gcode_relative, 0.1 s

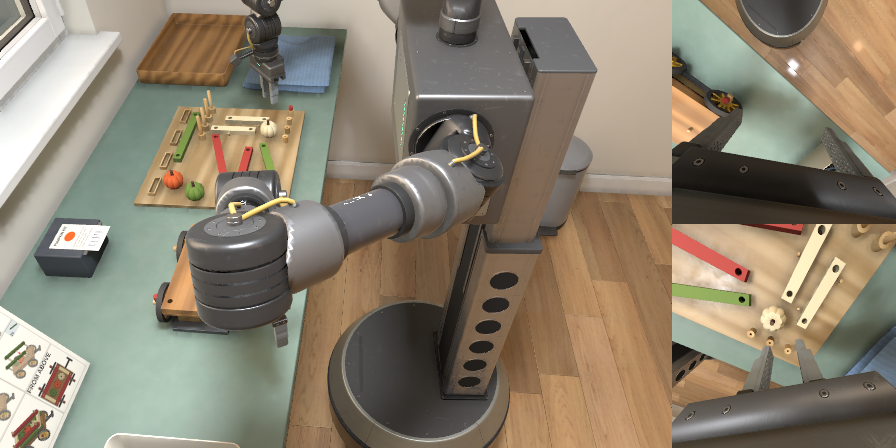R 448 -477 888, 0 0 -100, 61 -79 0, 32. L 365 298 940, 0 0 -100, -41 91 0, 110. Base. Camera 234 867 1761, 2 -69 -72, -100 -2 0

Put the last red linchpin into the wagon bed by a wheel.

T1 G91 G1 X-10.4 Y-17.6 Z-6.3 A0.1 B0.0 C-2.3 S29.2
